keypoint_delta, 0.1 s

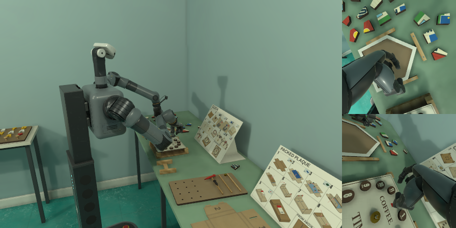R 24 751 1729, 1 100 1, 58 -1 81, 14, tips 17 25 107, 26 67 108, 6 44 67, -13 42 60. L -73 722 1951, 41 71 -58, 27 -70 -66, 14, tips 17 -25 107, 26 -68 109, 6 -44 74, -13 -40 67. Base. Camera 830, -1 32 95, 100 2 0

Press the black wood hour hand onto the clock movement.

R514485467495500498504500502t501500501i500499500m500500506r500499505 L500500500499503502502497496t500500500i500501500m500500500r500500500 B500500500
